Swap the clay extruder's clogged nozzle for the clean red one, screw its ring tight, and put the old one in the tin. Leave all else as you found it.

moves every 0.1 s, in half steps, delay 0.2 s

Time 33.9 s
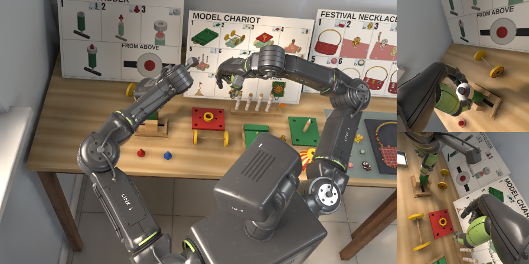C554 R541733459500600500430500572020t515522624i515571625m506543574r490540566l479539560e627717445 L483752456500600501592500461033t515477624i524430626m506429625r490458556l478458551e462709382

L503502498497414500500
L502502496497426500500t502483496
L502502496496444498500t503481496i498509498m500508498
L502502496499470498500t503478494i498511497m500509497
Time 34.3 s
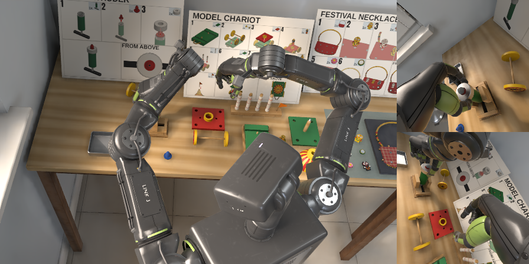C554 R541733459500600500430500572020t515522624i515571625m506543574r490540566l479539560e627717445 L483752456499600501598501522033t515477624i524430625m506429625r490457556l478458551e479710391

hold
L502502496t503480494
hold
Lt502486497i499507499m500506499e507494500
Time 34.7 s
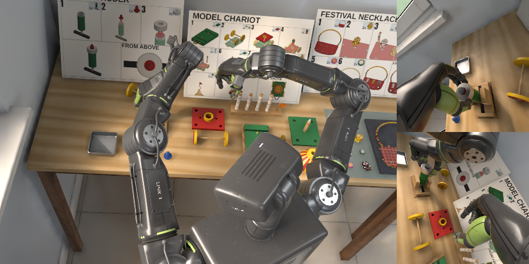C554 R541733459500600500430500572020t515522624i515571625m506543574r490540566l479539560e627717445 L483752456499600501594501535032t515477624i524430625m506429625r490457556l478458551e484709391

L503500498499504498500t500497500i500502500m500501500
L503500498499514498500t500501500i500498500m500498500
L502502496500532497500t500503500i500497500m500497500e460502490
L500500497500554497500m500497500
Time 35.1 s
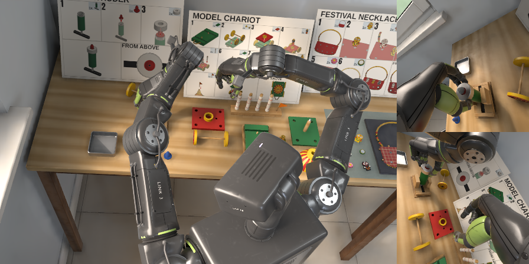C554 R541733459500600500430500572020t515522624i515571625m506543574r490540566l479539560e627717445 L483752456499600500595501530035t516478624i524429626m506428625r490457556l478458551e484707391

L499498498500576497500
L499494496502590499500t500501500m500500499
L501496494502594499500t500501500i500499500m500501500r500502504l500502504
L499496496502594499500m500500501l500501503
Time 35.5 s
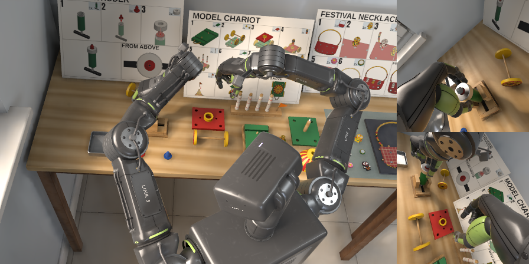C554 R541733459500600500430500572020t515522624i515571625m506543574r490540566l479539560e627717445 L483752456500600500598500478039t515480624i524426625m506426625r490457556l478458551e468705384

L499498498503596500500m500499501r500502507l501502506
L499498498503596500500
L499498496500596500500r500501504l501501504e435528454
L498496497502594499500r500500502
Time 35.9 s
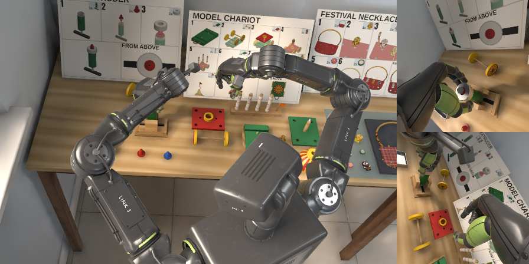C554 R541733459500600500430500572020t515522624i515571625m506543574r490540566l479539560e627717445 L483752456500600500559500419041t515481624i524426626m506425626r490459563l479461557e451708373

L498496497502596499500r500500502
L498498497502596499500l500500501
L497498500502596499500e479548496
L497498500502596499500r500500501
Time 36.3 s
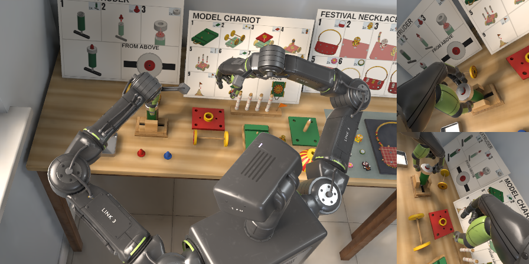C554 R541733459500600500430500572020t515522624i515571625m506543574r490540566l479539560e627717445 L483752455499600500490500400041t515481624i524426626m506425626r490460565l479461559e441717367

L497498500500596500500
L499500498500596500500
L499500498502598499500
L499500498503592500500
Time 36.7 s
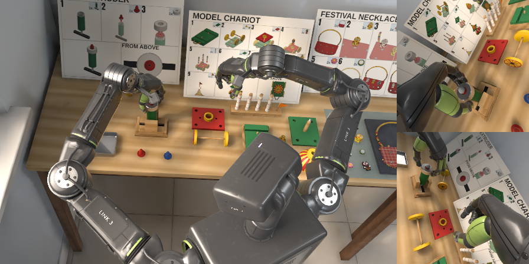C554 R541733459500600500430500572020t515522624i515571625m506543574r490540566l479539560e627717445 L483752456500600499427499431041t515481624i524426626m506425626r490460566l479461559e444726373

L500500497503576500500e564488557
L500498497501554502500
L499496498501528502500
L500498497500510500500
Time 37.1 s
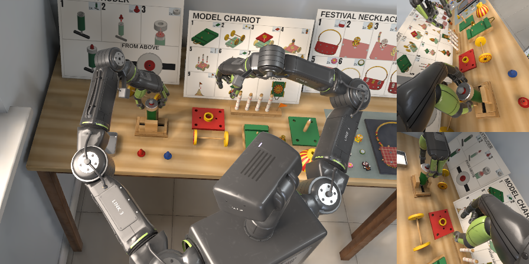C554 R541733459500600500430500572020t515522624i515571625m506543574r490540566l479539560e627717445 L483752456500600500402500481041t515481624i524425626m506425626r490460566l479461559e456726383

hold
hold
Lt500495500i500506500m500505500
L500498497501494502500
L498498497500486500500m500505500
